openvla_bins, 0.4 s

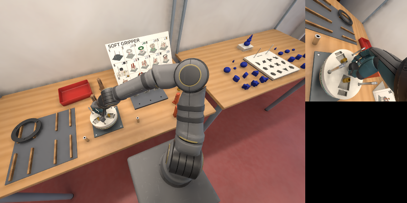R -269 59 669, -1 55 84, -92 -33 20, 20, tips 11 22 104, 20 54 105, 3 55 105. Base. Camera 662, 0 -60 -80

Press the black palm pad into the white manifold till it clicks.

128 126 125 128 128 128 64 123 96 143 131 148 137 127 142 133 128 128 128
